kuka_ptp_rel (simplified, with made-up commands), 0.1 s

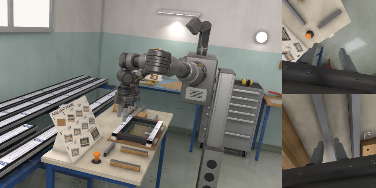R joints 76 40 -124 45 -50 21 18, 564 -539 862, -1 0 -100, -100 4 1, 29. L joints 125 67 -126 124 -80 9 5, 396 441 1126, 0 0 -100, -65 76 0, 54. Torso joints 875. Base. Camera 64 1695 1593, 19 -95 -25, -97 -22 11

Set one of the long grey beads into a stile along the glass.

R: PTP_REL {A1 -0.21, A2 0.10, A3 0.10, A4 0.11, A5 0.18, A6 -0.15, A7 0.03}
L: PTP_REL {A1 0.01, A2 -0.02, A3 0.01, A4 0.04, A5 -0.01, A6 0.00, A7 0.06}
